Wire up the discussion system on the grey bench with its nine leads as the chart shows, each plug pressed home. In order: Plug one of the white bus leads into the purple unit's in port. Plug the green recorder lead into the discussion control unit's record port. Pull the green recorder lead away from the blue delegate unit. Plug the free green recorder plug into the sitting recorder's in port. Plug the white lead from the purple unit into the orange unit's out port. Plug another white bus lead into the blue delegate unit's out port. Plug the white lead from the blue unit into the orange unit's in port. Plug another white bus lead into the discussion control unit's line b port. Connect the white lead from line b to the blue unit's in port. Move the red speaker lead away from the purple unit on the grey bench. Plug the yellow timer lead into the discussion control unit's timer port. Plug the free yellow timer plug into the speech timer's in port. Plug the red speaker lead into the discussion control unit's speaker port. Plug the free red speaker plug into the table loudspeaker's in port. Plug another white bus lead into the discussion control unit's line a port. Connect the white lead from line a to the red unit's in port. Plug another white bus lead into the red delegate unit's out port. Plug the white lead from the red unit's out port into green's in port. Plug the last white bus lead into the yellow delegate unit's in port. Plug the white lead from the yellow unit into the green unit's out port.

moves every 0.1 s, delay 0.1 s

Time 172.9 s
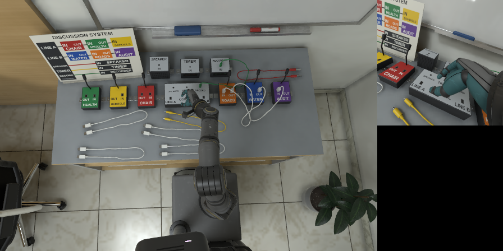C577 R493787346446584506499492600015t513520605i513559606m505537562e516701257

R485523465494499520500
R490518475496499515500
R495512484497500510500e489506507
R498507491
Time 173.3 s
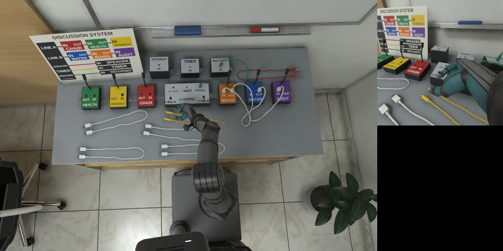C577 R487794334428569501499498600015t513520605i513559606m505537562e515703259

hold
hold
hold
B500499500
B500493500
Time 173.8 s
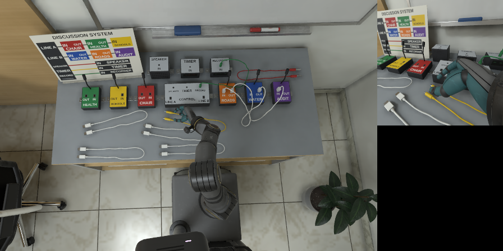C577 R487795332426567500500500600015t513520605i513559606m505537562e513704260

B500481500
B500467500
R503499501500500501500 B500454500
B500444500
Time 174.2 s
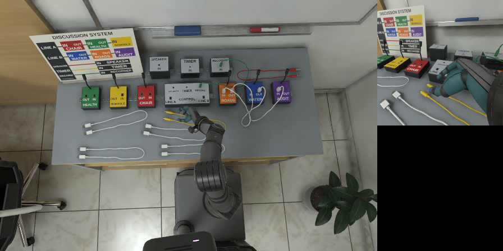C577 R493796332426567500500500600015t513520605i513559606m505537562e520704261

B500437500
B500434500
B501435500
B501440500
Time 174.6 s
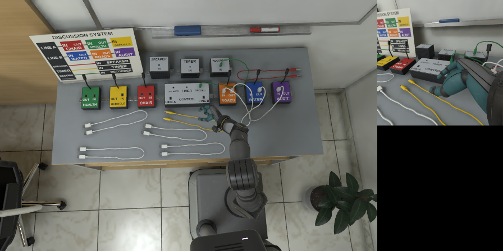C577 R518795333426567500500500600015t513520605i513559606m505537562e544704262

B500447500
R500500500 B500457500
B500470500
B500485500
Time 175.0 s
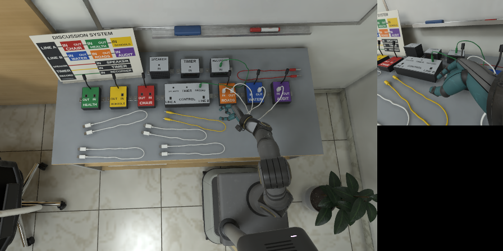C577 R541795334426567500499500600015t513520605i513559606m505537562e566704263

hold
hold
hold
hold
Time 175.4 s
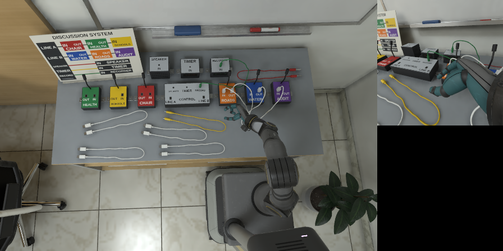C577 R544795335426567500499500600015t513520605i513559606m505537562e570704263

R492500494502500501500
R480501487503499501500
R465502478506499502500
R454502471507499502500
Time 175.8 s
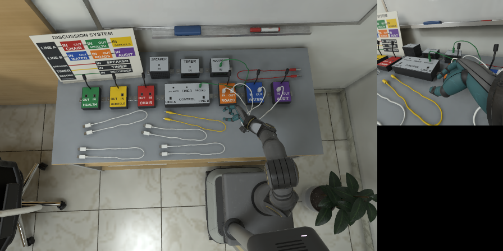C577 R541796333425566501499498600015t513520605i513559606m505537562e570703262

R448504467507499503500
R446505465506499502500
R446506466504500502500e478504482
R446506466e477505480
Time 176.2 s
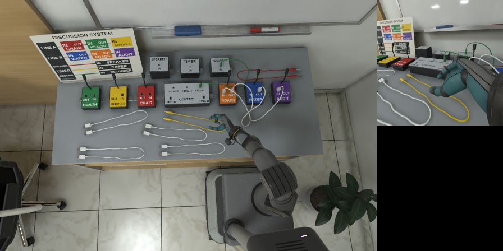C577 R524797322423564505498490599015t513520605i513559606m505537562e566703257

R446508466499501501500e477507479
R446510467497501500500
R447514469494501499500
R448517471493501498500
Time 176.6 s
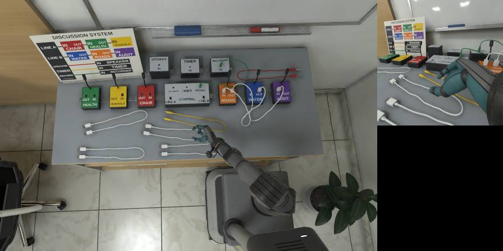C577 R505800310423564506499489599015t513520605i513559606m505537562e559705250

R457520477493501497500
R467520484493500497500
R481516492
R490512497
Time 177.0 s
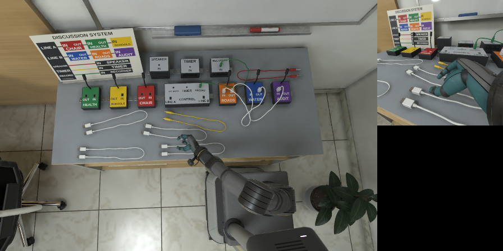C577 R489806301425566501500497600015t513520605i513559606m505537562e551710245

R497506499499500500500
hold
hold
hold
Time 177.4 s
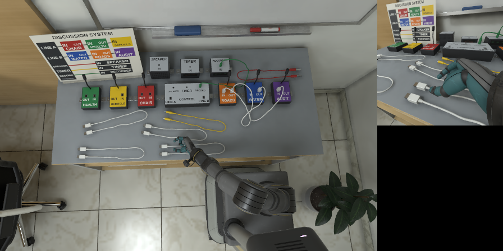C577 R486810300426567500499500600015t513520605i513559606m505537562e548712246

hold
hold
R501499502
hold
hold
R501499501
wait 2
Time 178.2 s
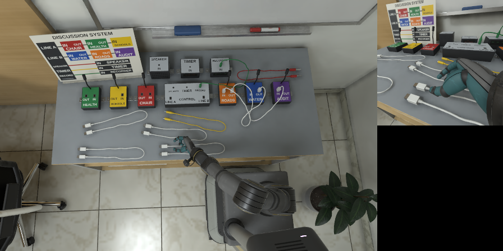C577 R486809300426567500499500600015t513520605i513559606m505537562e548712246

R495503501
R488508501500499500500
R480515501500498500500e481517499
R477518501500497500500e478520500
R479518500
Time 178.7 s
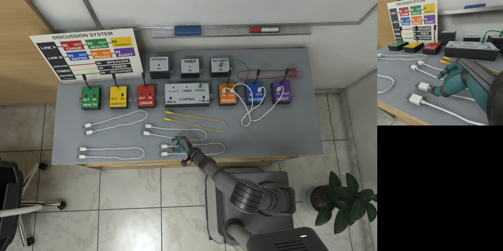C577 R483812300426567499499500600015t513520605i513559606m505537562e545714246

R484515500
R490510500
R494506500
hold
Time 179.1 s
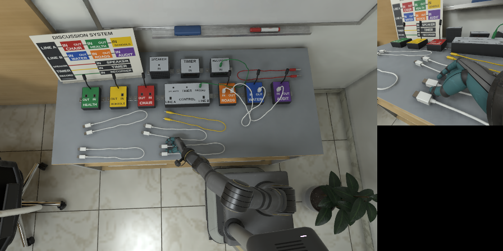C577 R476818300426567497497500600015t513520605i513559606m505537562e539720246

hold
R501500501
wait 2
Rt499507500i500494500
hold
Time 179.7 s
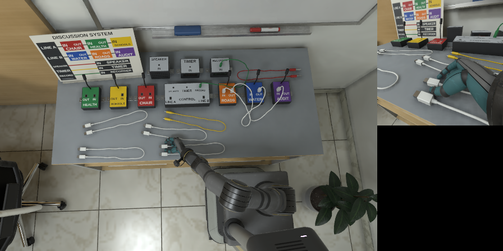C577 R476818300426567497497500600015t513520605i513558606m505537562e538721246

Ri500494500
Rt500507499i501494500
Rt500507499i501494500
Rt500504499i501496499
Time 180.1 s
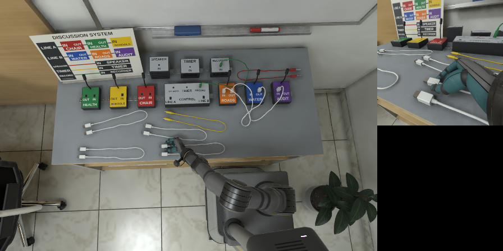C577 R476818300426567497497500600005t513527605i513552606m505537562e538721246

Rt500508497i501492497m500500498
Rm500500497
Rt500507498i501494498
Rm500500497
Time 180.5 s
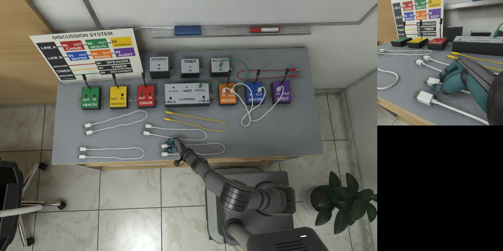C577 R476818300426567497497500600005t513527605i513551606m505537560e538721246

hold
Rm500500497
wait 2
R503489503
R506479507500500498500
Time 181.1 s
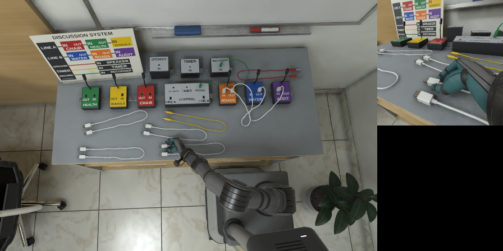C577 R476818300426567497497500600005t513527605i513552606m505537557e538721246

R511468517501500489500
R516465525501500479500
R520465531500500472500
R523469533500500470500t501508498i501492498m500500499
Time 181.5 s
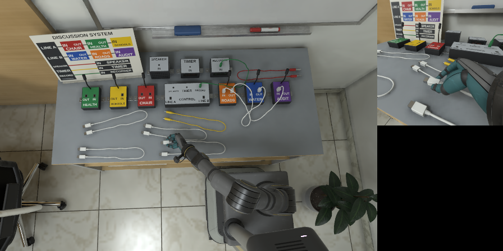C577 R479810305433575498497499600005t513527605i513552606m505537557e544714245

R524473535500500469500t501509497i501491497m500500498
R524475537500500469500t501510497i501490497m500500498
R525478539501501469500t501511497i501489496m500500498
R526480540501501469500t502512496i502488496m500501498
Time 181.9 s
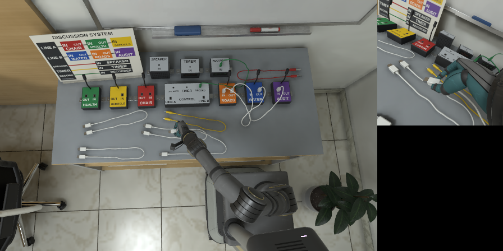C577 R487801317465594498496500600004t513527605i513551606m505537555e546713239

R527484540501501468500t502513496
R527486540501501468500i502488496
R527489541501501468500t500509497i501491497
R528490541501501469500t500508498i501492498
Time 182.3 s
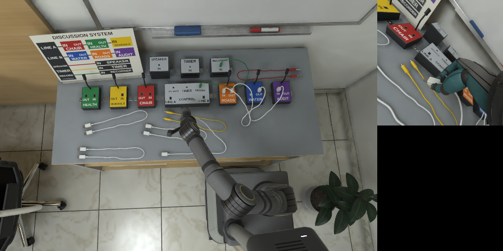C577 R497795331502600500497500600004t514528605i513551605m505538553e539720243

R528493541500500469500t500509497i501491497
R528496541500500469500t500508498i501492498
R527501542501500469500t500509498i501491497
R527506540501500470500t501510497i502490496
